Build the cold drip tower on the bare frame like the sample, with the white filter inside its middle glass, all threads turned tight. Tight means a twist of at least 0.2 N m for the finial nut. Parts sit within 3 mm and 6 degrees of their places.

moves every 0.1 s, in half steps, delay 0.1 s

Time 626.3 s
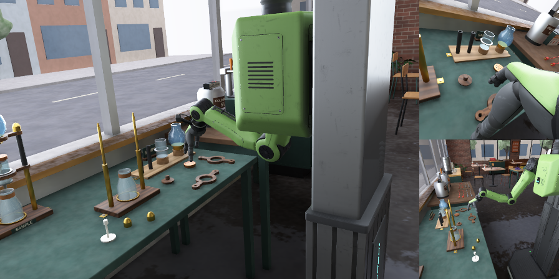C517 R470614581482598493483504599096t515488623i523604625m506606626r490540566e543590522

hold
R500498500500500500500
hold
R500500500
B500500498
B500500492
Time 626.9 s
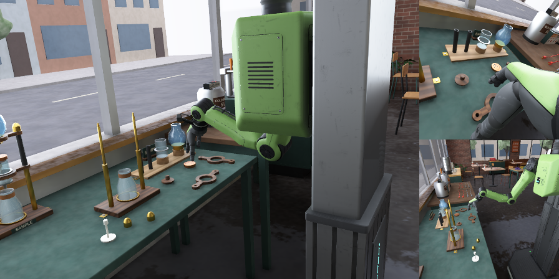C517 R471614582483598494485503599096t515488623i523604625m506606626r490540566e544590523

B500500483
B500500474
R503500500 B500500466
B500500459
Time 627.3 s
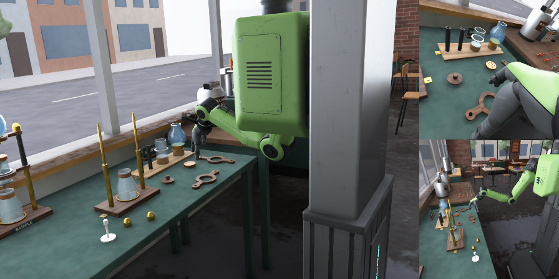C517 R480614586482598495490503599096t515488623i523604625m506606626r490540566e550590523

B500500452
B500500446
R500498500500502500500 B500500440
R501498501 B500500435
